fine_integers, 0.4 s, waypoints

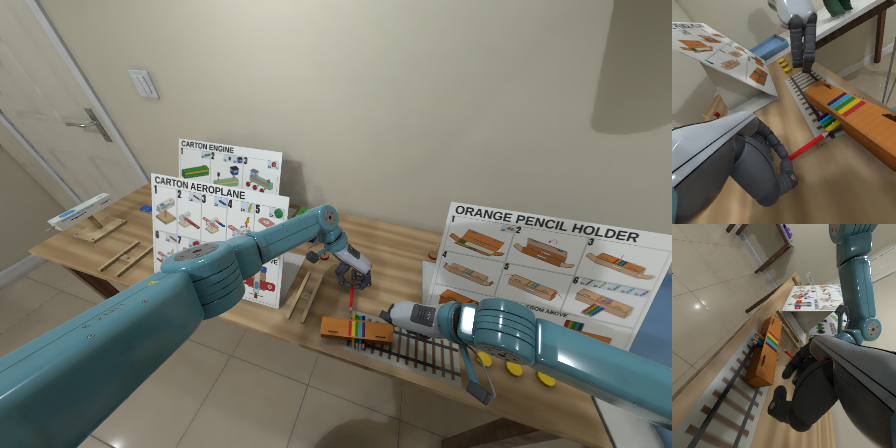R 395 -132 66, 29 -4 -96, 39 92 8, 5, tips 18 32 106, 18 62 108, 7 44 74. L 515 -25 21, -20 8 -98, 8 99 6, 0, tips 18 -36 106, 19 -53 108, 7 -44 66. Base. Head 3 41. Camera 160 4 569, 75 4 -66, 5 -100 0
39456,-13177,6630,5774,27858,246,539,1765,3217,10649,1838,6161,10774,651,4353,7447,51484,-2498,2127,-1131,-29313,-1041,0,1782,-3649,10624,1888,-5325,10789,681,-4403,6593,0,0,0,496,7195

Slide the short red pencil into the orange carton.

40303,-9598,4627,1042,26995,-135,491,1769,3231,10647,1837,6158,10767,568,4361,7439,50813,-2497,1102,-1158,-29265,-1057,0,1779,-3870,10517,1889,-5026,10589,679,-4408,6614,-7,0,0,498,7195
